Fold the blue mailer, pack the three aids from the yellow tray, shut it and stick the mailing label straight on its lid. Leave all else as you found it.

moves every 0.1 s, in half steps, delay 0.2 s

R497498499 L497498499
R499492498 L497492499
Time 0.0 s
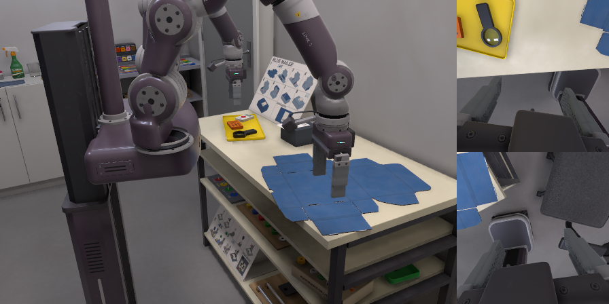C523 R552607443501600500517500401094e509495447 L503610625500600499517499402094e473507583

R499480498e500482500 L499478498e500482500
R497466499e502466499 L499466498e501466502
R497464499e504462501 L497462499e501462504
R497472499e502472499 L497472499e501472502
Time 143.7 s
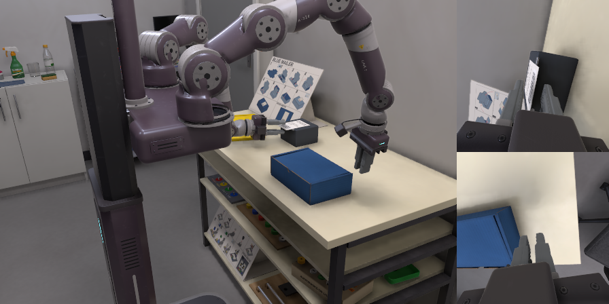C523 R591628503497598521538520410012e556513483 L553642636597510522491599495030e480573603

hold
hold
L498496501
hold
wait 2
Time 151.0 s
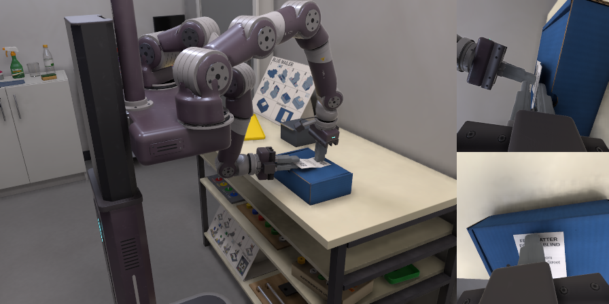C523 R572642552496598521540521411000e545527517 L551638541598508520492600497012e504566524

L460492550
R497504499 L458486572498498501500
R490494495 L462482590496498506500
R478484491e498492501 L468476600494500513500e516462643
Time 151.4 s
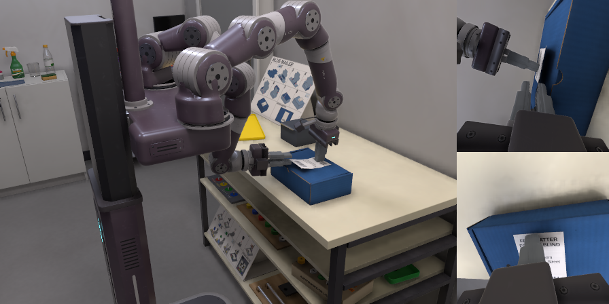C523 R572642552497598521540521411000e545527517 L545637549598509520492600497012e504567528

R457488481e495486498 L476472606490500519500e497434671
R445498475 L482470604489500523500
R459510480 L486474588491500522500
R484518491 L492478568491500518500
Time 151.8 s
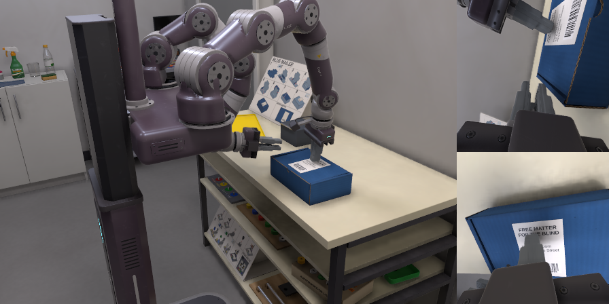C523 R566640550496598521540521411000e543523517 L540633570596521520481598491012e507559556

R497514497 L496488537
R499506496 L500496513
R492494494
R481484490
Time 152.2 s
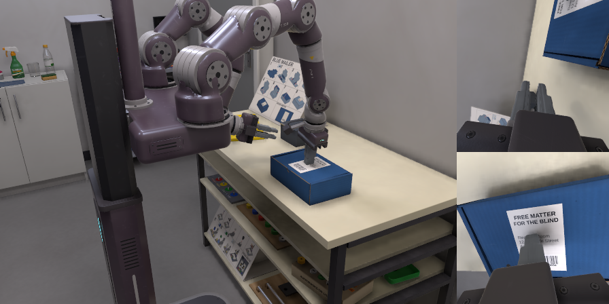C523 R562642548497598521540521411000e542523517 L538630582593532519471595486012e503546579

R462486482
R449496476
R461512480
R484520491
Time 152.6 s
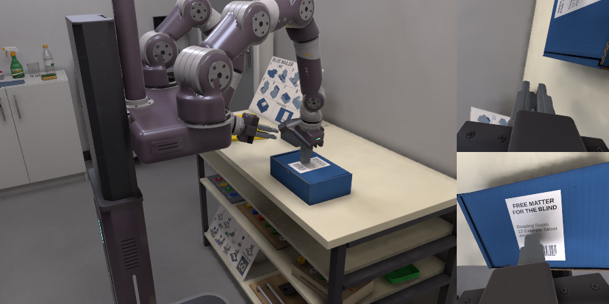C523 R557640546496598521540521411000e540520516 L539630582593531519471595487012e503546580

R497514497
R499504498
R500488500
R500472500
